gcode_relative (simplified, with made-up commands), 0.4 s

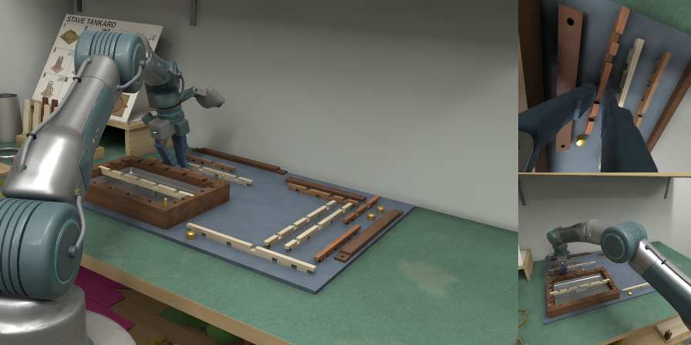R 743 343 32, 28 -3 -96, 96 -9 28, 15. Base. Camera -363 -600 506, 80 51 -32, 55 -83 6

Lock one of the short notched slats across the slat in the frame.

G91 G1 X0.1 Y-0.1 Z-7.3
